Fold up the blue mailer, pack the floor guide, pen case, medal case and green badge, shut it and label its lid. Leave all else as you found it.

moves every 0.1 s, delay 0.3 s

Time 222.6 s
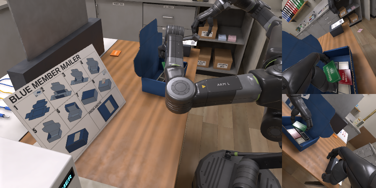C536 R582609541500600500402500518050t515514624i523579625m506579625r490540566l479539559e670588575 L533629490500600500509500400070t515495625i524410626m507410625r490458556l478458551e530604392

L500512498
L500525498
L500531498
L499526499
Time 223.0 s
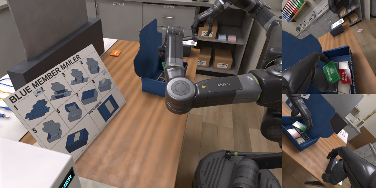C536 R582609541500600500402500518050t515514624i523579625m506579625r490540566l479539559e670588575 L533629490500600500509500400070t515495625i524410626m507410625r490458556l478458551e530605392

L499521499
L500517499
L501513499
L501509499
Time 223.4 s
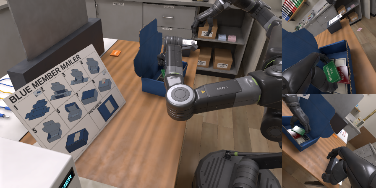C536 R582609541500600500402500518050t515514624i523579625m506579625r490540566l479539559e670588575 L533641490500600500509500400070t515495625i523410626m507410625r490458556l478458551e530610390

L500504499
L500501499
hold
hold
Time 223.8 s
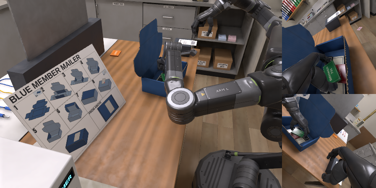C536 R582609541500600500402500518050t515514624i523579625m506579625r490540566l479539559e670588575 L533646490500600500509500400070t515495625i523410626m507410625r490458556l478458551e531613389

hold
Lt500493500i500504500m500503500
L500497499t501500500i500501500m500501500
L500496499t500501500i500499500m500499500
L501495499t500501500i500498500m500498500
L501493499t500501500i500497500m500497500
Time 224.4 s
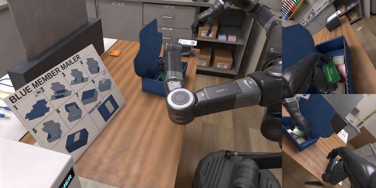C536 R582609541500600500402500518050t515514624i523579625m506579625r490540566l479539559e670588575 L533646490500600500509500400070t515495625i524410626m507409625r490458556l478458551e531614389

L501489499t500502500i500497500m500497500
L501482499t500508500i500493500m500494500r500500503l500501503
L501474499i500495500r500501503
L502465499r500502507l501502506
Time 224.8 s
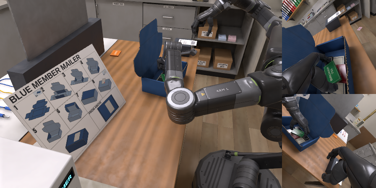C536 R582609541500600500402500518050t515514624i523579625m506579625r490540566l479539559e670588575 L533645490500600500509500400075t515497624i524407626m507407625r490458556l478458551e531613389

L501461496r500500504e497479502
L498469483500494500500r500501503l500500503e499482488
L493482466500488500500r500500502l500500502e503489470
L490489450500482500500r500500502e507493454
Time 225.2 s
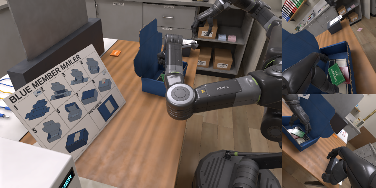C536 R582609541500600500402500518050t515514624i523579625m506579625r490540566l479539559e670588575 L533636490500600500509500400088t515505624i524401626m507402625r490459560l478460554e530609391

L488487441500479500500r500500502
L488487437500477500500r500500502l501500501
L488487438500477499500
L489487441500478499500
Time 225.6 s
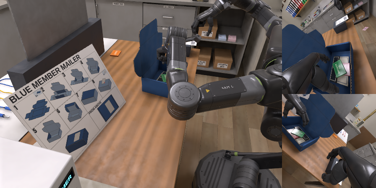C536 R582609541500600500402500518050t515514624i523579625m506579625r490540566l479539559e670588575 L530626479499600500523500403089t515505624i524401626m507402625r490459564l478461558e531603381

L490488446499480500500
L491490454499484500500
L493492465499487500500
L495494473500490500500
